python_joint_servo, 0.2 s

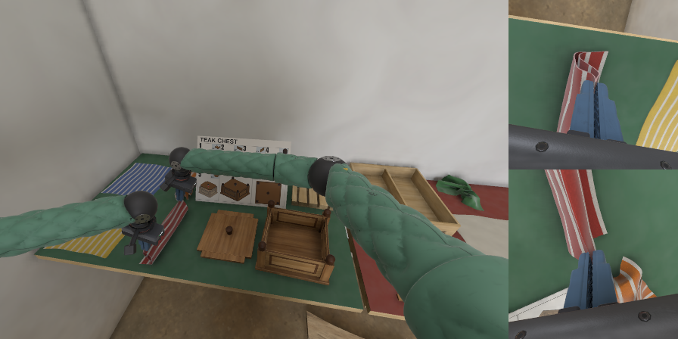R joints 73 8 -88 77 74 -71 88, 829 218 91, 9 23 -97, 33 91 25, 2. L joints 69 59 -91 125 60 -92 49, 608 298 90, 9 23 -97, 32 91 25, 2. Torso joints 749. Camera 152 -6 723, 79 -10 -60, -13 -99 0
right.servo_j([1.278, 0.148, -1.529, 1.347, 1.285, -1.245, 1.544])
right.gripper.move(0.002)
left.servo_j([1.211, 1.029, -1.589, 2.183, 1.045, -1.599, 0.858])
left.gripper.move(0.002)
torso.move(0.749)

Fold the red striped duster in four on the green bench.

right.servo_j([1.245, 0.208, -1.530, 1.407, 1.257, -1.145, 1.547])
right.gripper.move(0.001)
left.servo_j([1.199, 0.969, -1.626, 2.183, 0.964, -1.669, 0.923])
left.gripper.move(0.001)
